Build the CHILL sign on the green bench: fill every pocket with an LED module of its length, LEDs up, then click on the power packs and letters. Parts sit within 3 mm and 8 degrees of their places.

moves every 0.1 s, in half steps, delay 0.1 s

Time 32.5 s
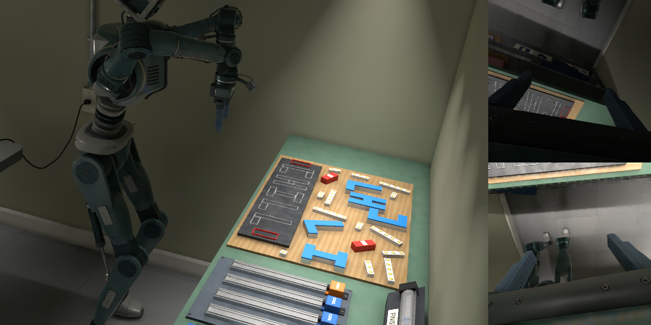C525 R508677696501600500487500401110e444610658 L503667774500600499513501599110e505628848

hold
B500501498
B501502492
B503505484
B505508475
B507510467
B508512460
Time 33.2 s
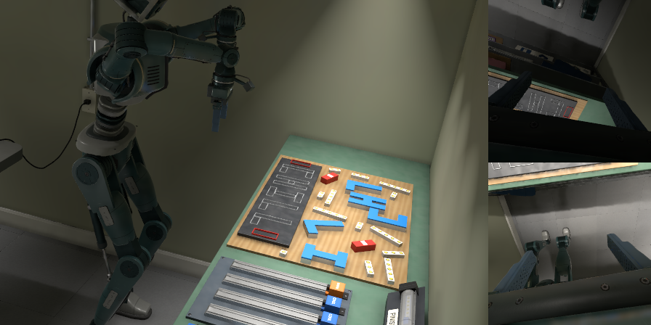C525 R505677693501600500481500402110e438610659 L504667771500600499519501598110e513628844

B509514453
B511516447
B512518441
B513520435
B514522430
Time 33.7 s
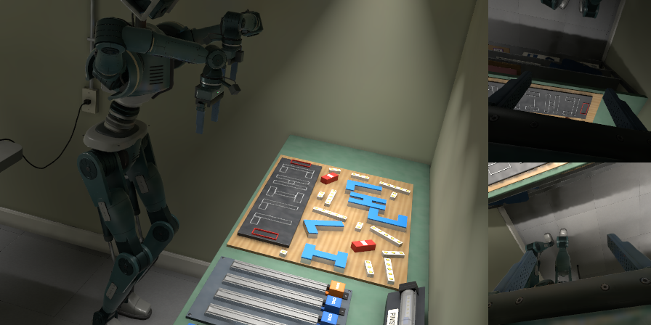C525 R496677685501600500464500407110e425610663 L509667762499600499535501593110e528628834

B515522426
B516523423
B517524420
B517525418
B517524418
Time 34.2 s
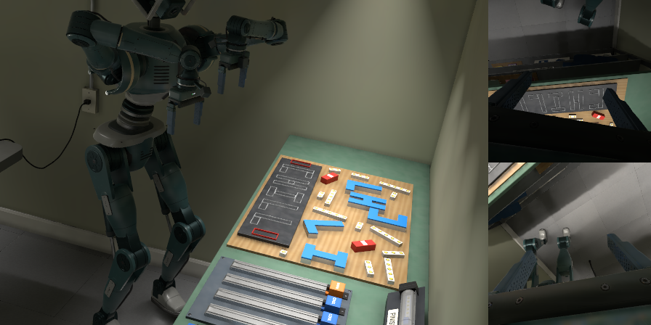C525 R476677676501600500437500422110e400610678 L512667745499600499563501578110e555628804

B518524417
B517524418
B517524419
B516524422
B516523425
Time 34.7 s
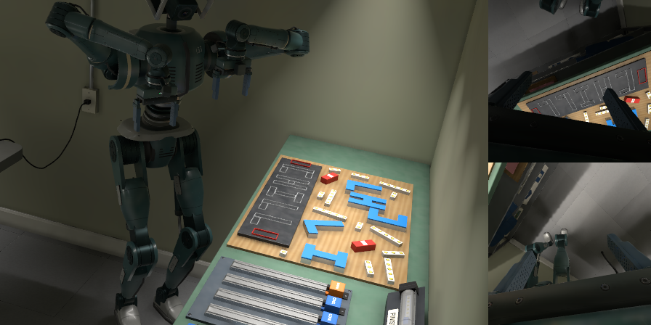C525 R455677673501600499416500445110e383610699 L510667728499600500584501555110e569628771

B515521429
B514520433
B512519437
B511517443
B510515451
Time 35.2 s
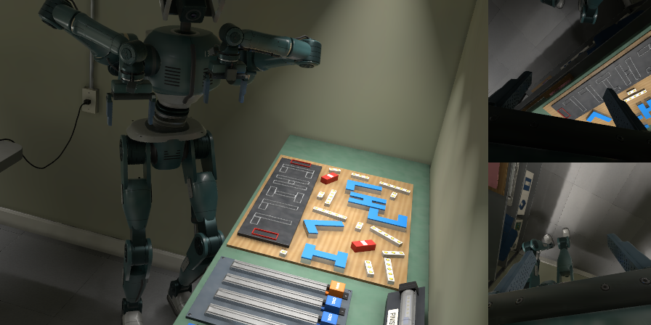C525 R437677676501600499405500469110e374610718 L505667714499600500595501531110e573628742

B508513457
B507511464
B505508472
B504506480
B502504488
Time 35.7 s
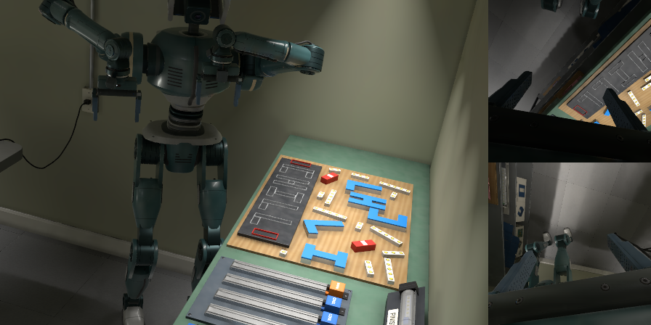C525 R428677679500600499402500482110e372610729 L500667708499600500598501518110e572628727

hold
hold
hold
hold
hold
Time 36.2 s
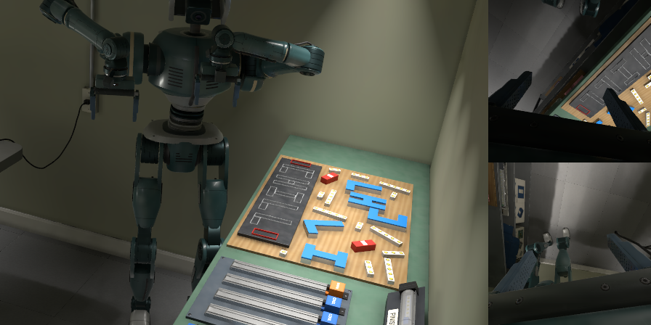C525 R427677680500600499401500484110e372610729 L500667707499600500599501517110e572628727

L504500500500498500500
L520504503500492498500
L544508507500482498460
L574516510500468500460
L599526514500456500460
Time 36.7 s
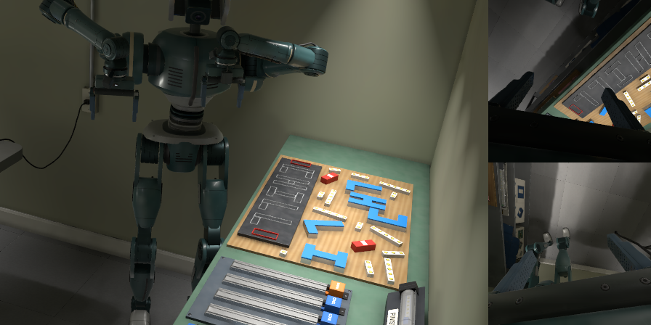C525 R427677680501600499401500484110e372610729 L509669709500600500595500530096e580630731

L621536517500448500460
L633542520500444500460e594536598
L635548520500442498460e586540607
L635552520500442498461e572546610
L635556518502440500500e559552614
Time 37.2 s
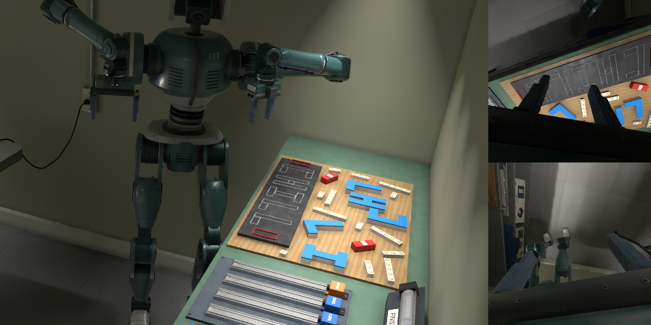C525 R427677680501600499401500484110e372610729 L544681713500600500567500574051e604641758

L635556518502440500500e545546615
L637560520500440498500
L635560520500442498500
L635564518500442498500
L637566516500440498500
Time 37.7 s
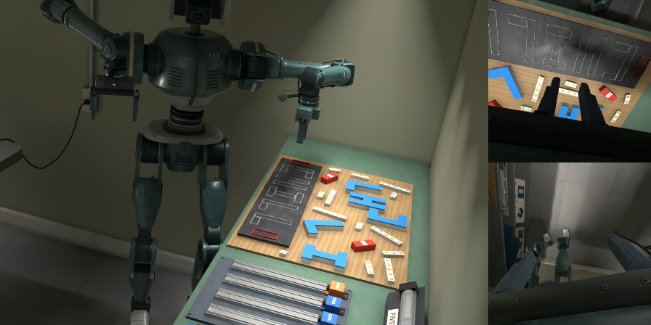C525 R427677680501600499401500484110e372610729 L581697718499600500517500599030e611653787

L635566516500442498500
L637568518500442498500
L635570518500440498500
L637572518498440498500
L637574516498442498500
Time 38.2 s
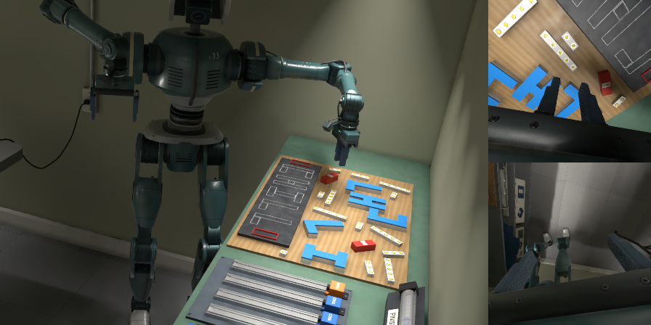C525 R427677680500600499401500484110e372610729 L618716724499600500462499592030e611656798

L637574516500442498500
L637576514500440498500
L633572514498442498500
Re500500500 L622550511498448496500e500510430
L606526510498454496500
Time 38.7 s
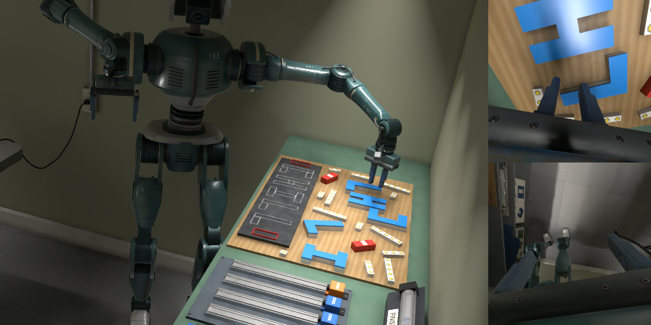C525 R427677680500600499401500484110e372610729 L654735729499600501420499559030e611658786

L578506503498466498500
L550502499498480498500
L524500493498490498500
hold
hold
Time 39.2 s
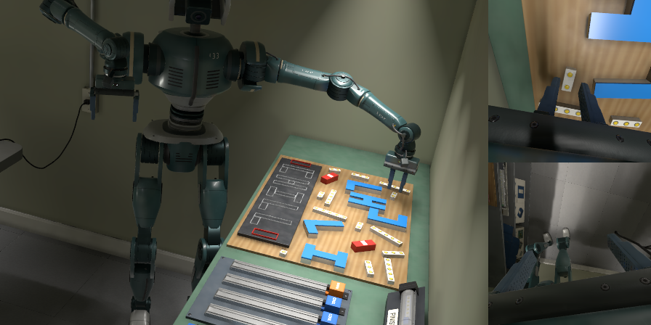C525 R427677680500600499401500484110e372610729 L667736730500600500410500543030e610661776

hold
hold
hold
L504510502
L506520504
L504526504500498500500
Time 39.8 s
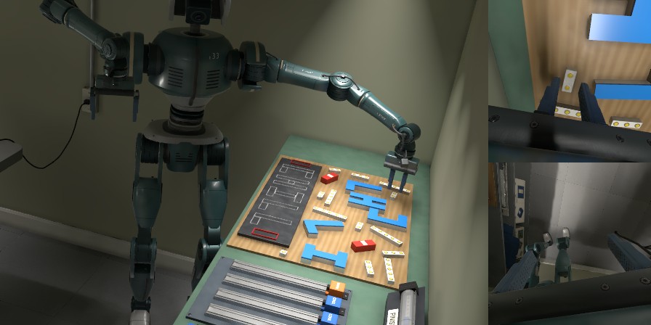C525 R427677680500600499401500484110e372610729 L667737730500600500410500543030e610662774

L502526502
L500520502
L500512498500500500482
L500506500
L500502500
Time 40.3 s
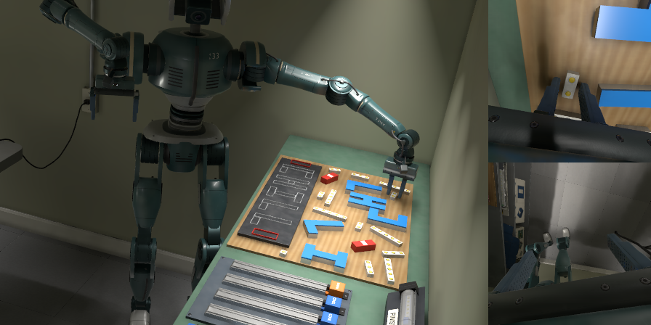C525 R427677680500600499401500484110e372610729 L667743731500600500410500543026e609664772

hold
L500498500
L500488500500500500494
L500474500
L494464502
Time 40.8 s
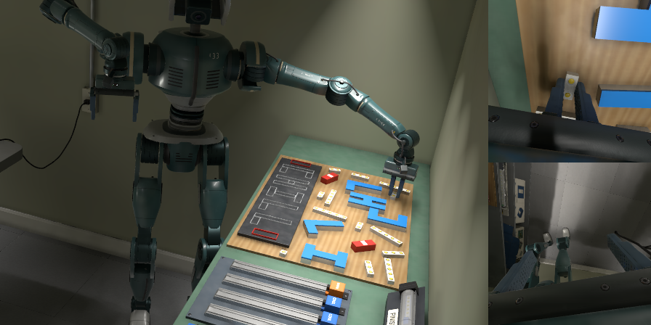C525 R427677680500600499401500484110e372610729 L667742730500600500410500543017e609664773

L486464503
L467478510500498500500
L445494515500496500500
L419500521500494500500
L400500526500494502500
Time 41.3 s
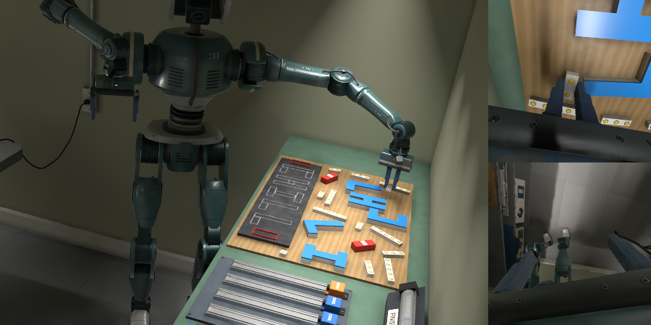C525 R427677680500600499401500484110e372610729 L658735733501600500409501541017e611657791

L386500527500494502500
L378502531500494502500
Re500500500 L374502533502492502500e484502573
L374502531502492502500
L372502530500492502500
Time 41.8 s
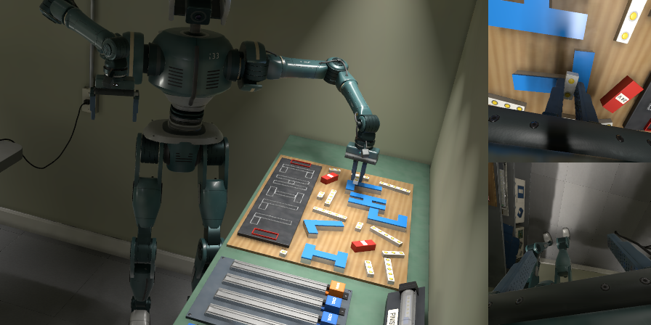C525 R427677680500600499401500484110e372610729 L627735741501600500406501535017e607657812

L376502533500492502500
L384502529500494502500
L400502526502494502500
L427506520e497500510
L451508513500498502500e500504506
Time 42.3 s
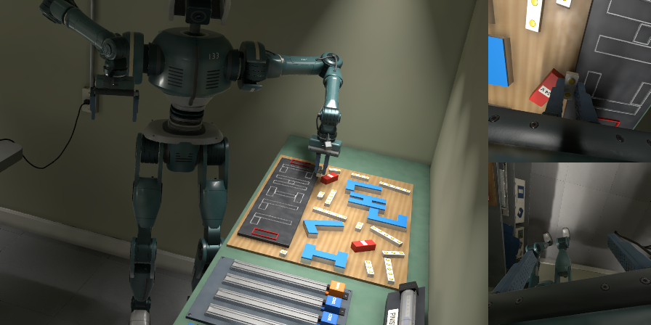C525 R427677680500600499401500484110e372610729 L597735749500600500404500528017e605655820

L476506507e500504502
L492502502
hold
hold
L502502502
L502506504
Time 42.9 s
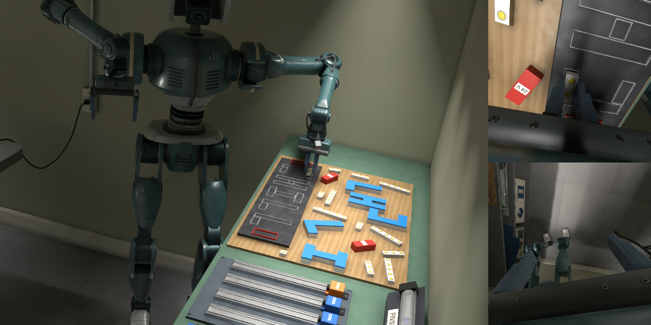C525 R427677680500600499401500484110e372610729 L592736750500600500404500528017e604655820

L500510502502498498500
L500512500
L500512500500500500500
L500510502
hold
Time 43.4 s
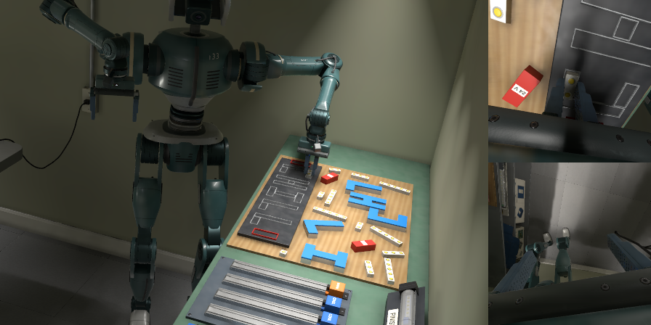C525 R427677680500600499401500484110e372610729 L592739750500600500404500527017e605655819

L500504500
hold
hold
L500500500
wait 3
L500500500500500500511
L500502500
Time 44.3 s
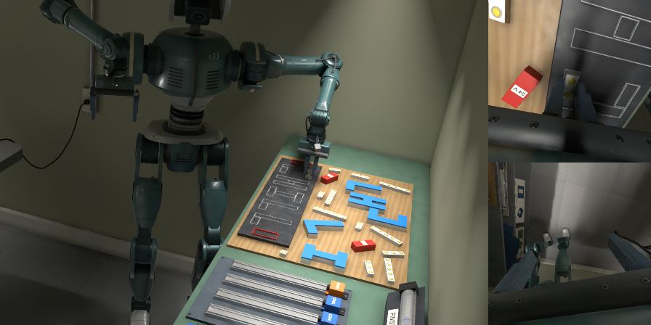C525 R427677680500600499401500484110e372610729 L592739750500600500404500527017e605655819

hold
hold
L500494500
L500480500
L506474500500496500500
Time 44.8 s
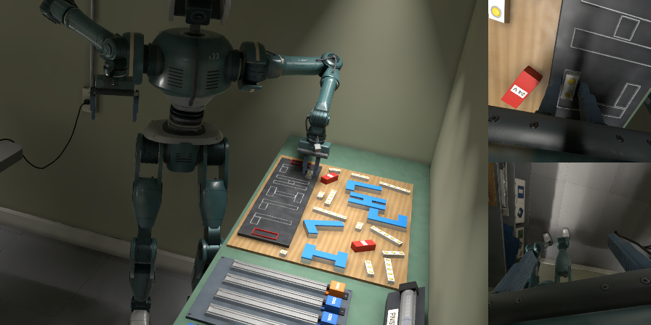C525 R427677680500600499401500484110e372610729 L592738750500600500404500527028e605655820

L522484499500488500500
L544496499500478500503
L570500498500466500500
L592500497500456500500
L606500496500448498500e506506492
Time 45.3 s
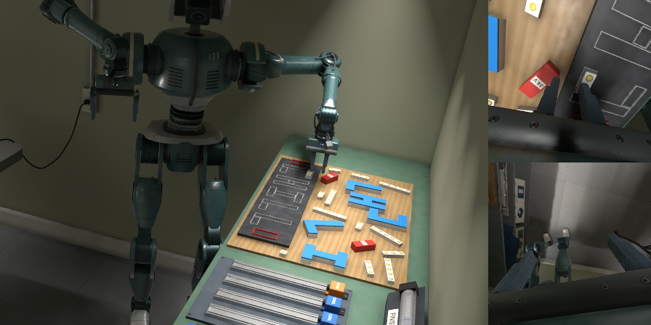C525 R427677680500600499401500484110e372610729 L604735750500600500400500507031e604655821

L615502495500442498500e507508482
L617500495500442498500e510506475
L617500495500442498500e512504467
L619500495500442498500e513506457
L618500497500442498500
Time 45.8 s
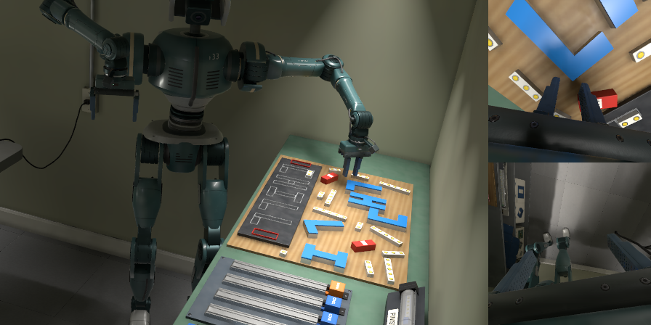C525 R427677680500600499401500484110e372610729 L636735749500600500411500455031e607657813

L616500497500442498500
L612502497500444498500
L602502496500450498500
L582504497500458498500
L560506498502470498500
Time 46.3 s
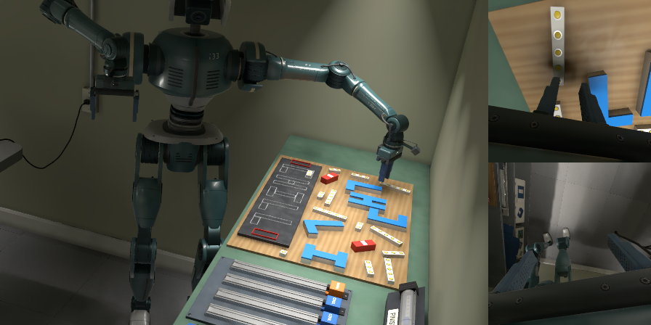C525 R427677680500600499401500484110e372610729 L665735748499600500445499417031e611658793

L536506498502484498500
L516504499500494498500
hold
hold
hold
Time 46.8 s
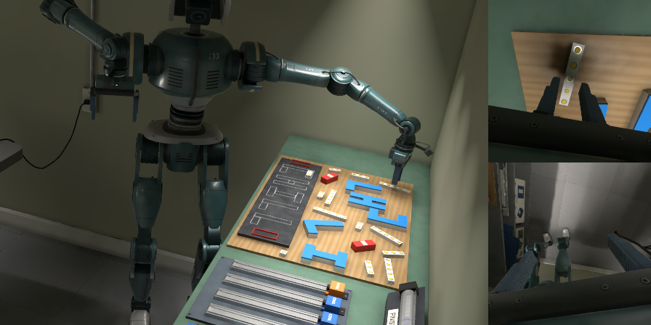C525 R427677680500600499401500484110e372610729 L672737747500600500454500411031e611659787

L500510498
L500522498500498500500
L502528498
L500528498
L500522500
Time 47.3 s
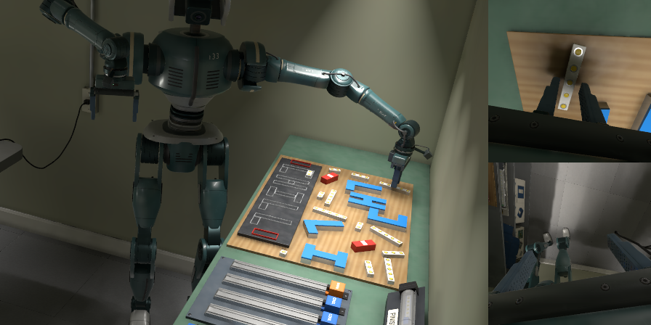C525 R427677680500600499401500484110e372610729 L672741747500600500455500411031e611661783

L500512500500500500481
L500506500
hold
hold
hold
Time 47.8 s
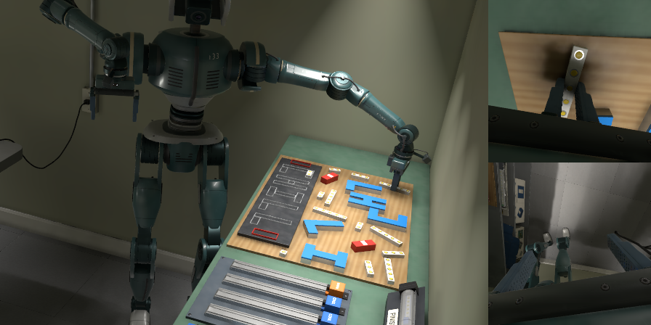C525 R427677680500600499401500484110e372610729 L672744747500600500455500411017e611662782

hold
L500498500500500500494
L500486500
L498474500
L494464500
L486460499
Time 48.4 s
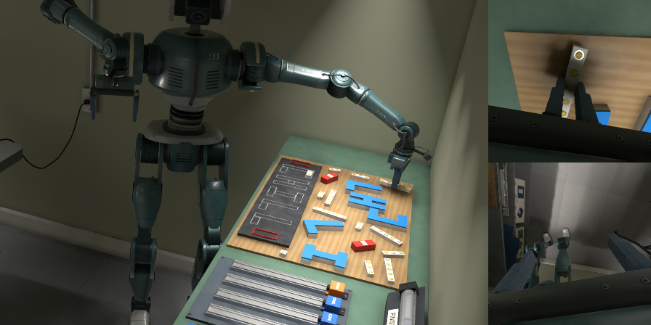C525 R427677680500600499401500484110e372610729 L671739747500600500455500411017e611660786

L464470498500498500500
L438482494500496500500
L410492491500494500500
L388498489500494502500
L375500487500494502500e484500565
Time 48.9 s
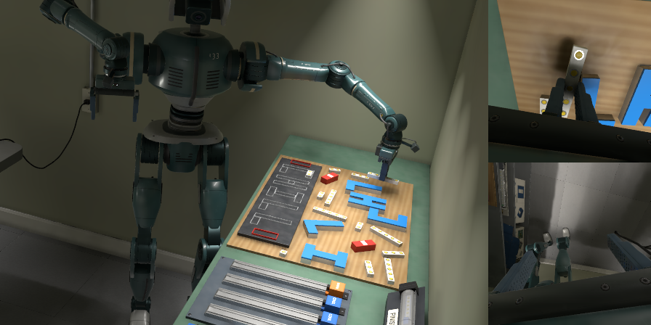C525 R427677680500600499401500484110e372610729 L652734745501600500458500409017e610657804

L367502486500492502500e485504553
L365502486500492502500e488504539
L363502486500492502500e492500526
L365502486500492502500e495500512
L364502488502494502500e500502500
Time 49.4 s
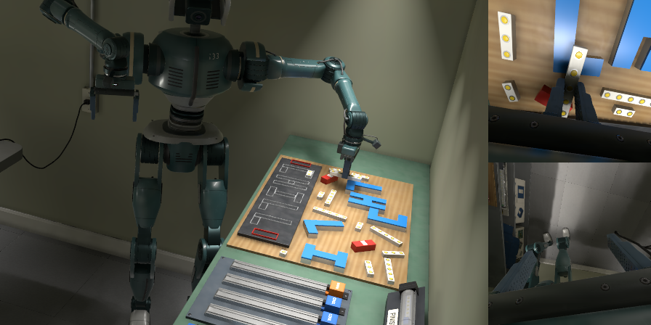C525 R427677680500600499401500484110e372610729 L616734742501600500465500406017e607657814

L364502488502494502500
L367502486500492500500
L379502487500492500500
L396504490500494502500
L424506493500496502500
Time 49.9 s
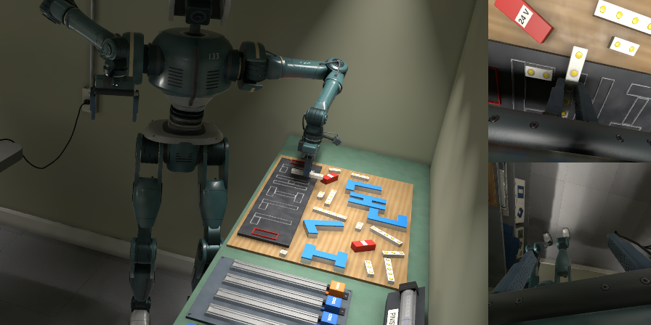C525 R427677680500600499401500484110e372610729 L583734738501600500471500404017e609657806

L450508495
L476506499500498502500
hold
L500500500
hold
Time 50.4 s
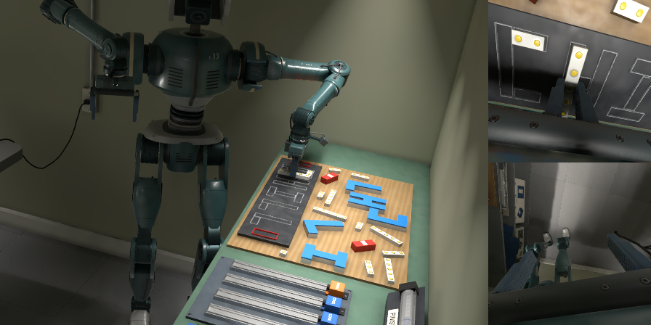C525 R427677680500600499401500484110e372610729 L576735738500600500473500404017e610657801

hold
hold
L500508502
L498516502
L498518502
L500516500
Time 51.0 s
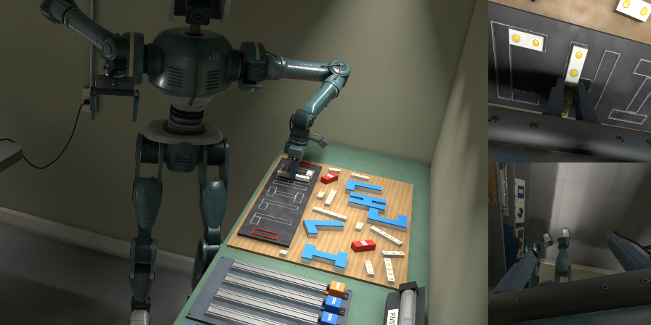C525 R427677680500600499401500484110e372610729 L576738738500600500473500404017e610657800

L500512500
L500508500
hold
L500502500
hold
hold
L500500500
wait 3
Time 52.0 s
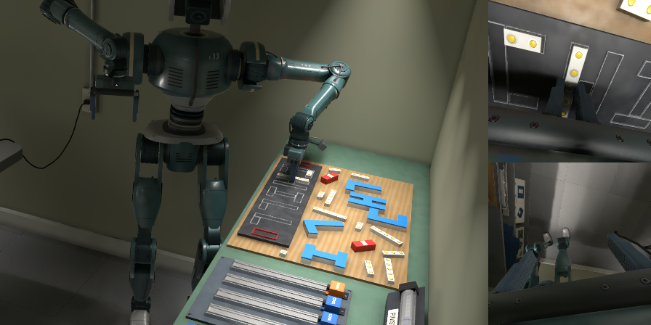C525 R427677680500600499401500484110e372610729 L576740738500600500473500404017e610658800

L500500500500500500511
hold
hold
hold
L500496500
L500482500
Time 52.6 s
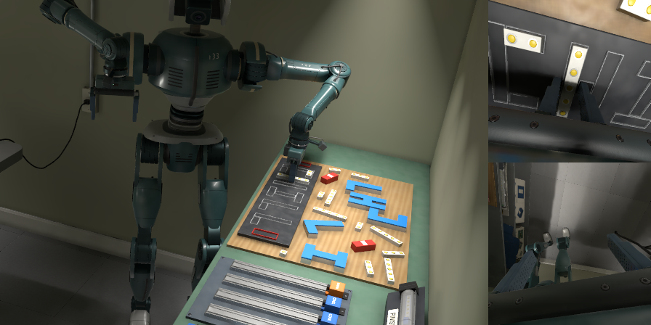C525 R427677680500600499401500484110e372610729 L576740738500600500473500404028e610657800

L506476502
L522484507
L545496517502500500503
L570500528502502500500
L590500535
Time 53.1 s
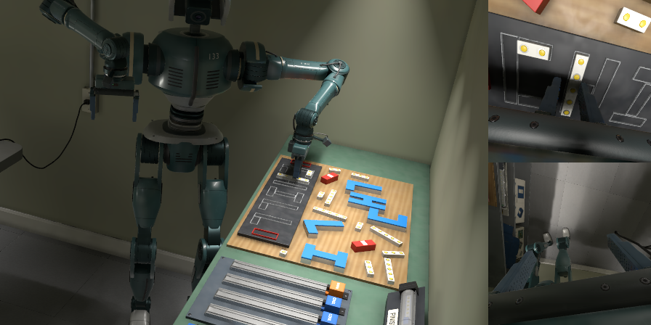C525 R427677680500600499401500484110e372610729 L583736741500600501472500404028e608656809

L604500540500504500500
L612500543e478496561
L618500545500504500500e481500549
L617500547e484502535
L618500545500504500500e491500521
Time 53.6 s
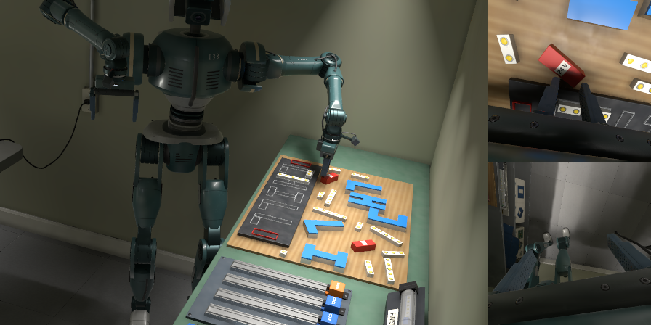C525 R427677680500600499401500484110e372610729 L612736752499600500470500405031e603655823

L610502543e495502510
L600502538500504498500e500502500
L582504531e504502494
L559506522e506500492
L535506514e502500494
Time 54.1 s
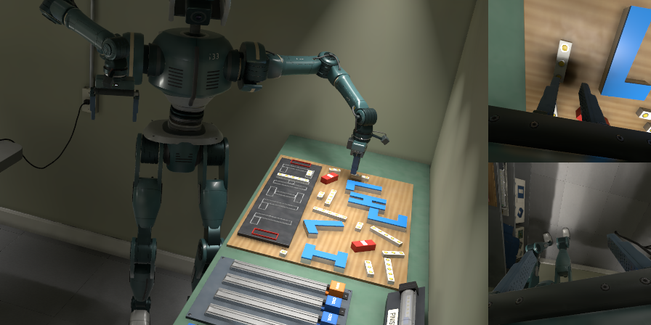C525 R427677680500600499401500484110e372610729 L639737762500600500467500406031e603656823

L516504507e502500496
Le500500500
hold
hold
L502508498
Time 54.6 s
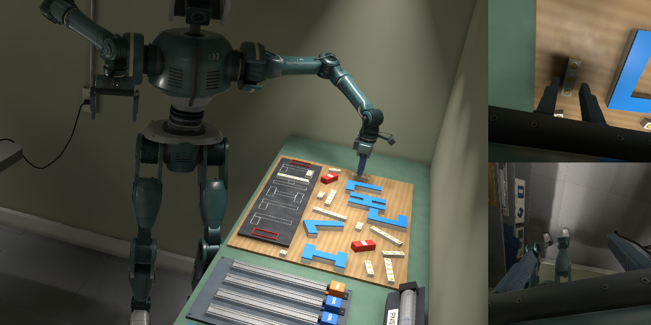C525 R427677680500600499401500484110e372610729 L642737764500600500467500406031e603656823

L504516496
L502520496500502500500
L502518500
L502514500
L500508500500500500481
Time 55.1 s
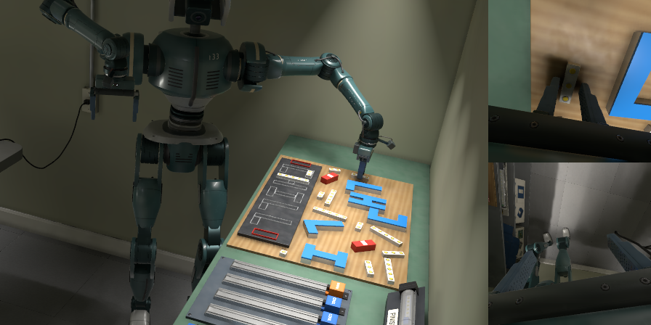C525 R427677680500600499401500484110e372610729 L643742763500600500466500406031e604656821

L500504500
L500502500
hold
L500500500
L500488500500500500494
L498474500
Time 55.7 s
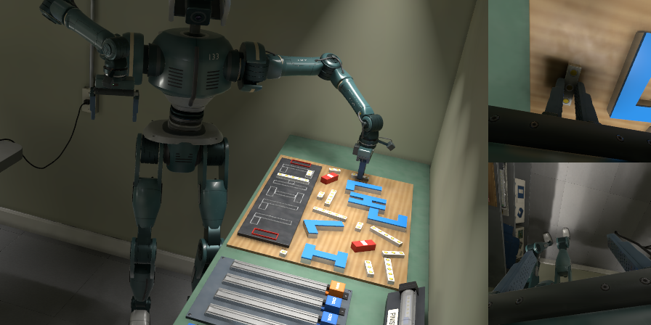C525 R427677680500600499401500484110e372610729 L643742763500600500466500406017e604656820

L494462498500502500500
L488458493500506500500
L473474484500514500500e497504510
L454492471500524500500e502504502
L430500458500534502500e502502494
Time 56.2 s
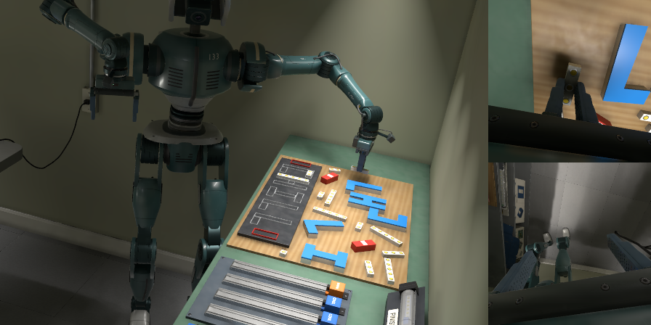C525 R427677680500600499401500484110e372610729 L638734761501600500459500409017e603656823

L411500447500542502500e507500484
L401500440500548500500e512500475
L396500438500552500500e516502465
L396500438500552502500
L396500436500552502500
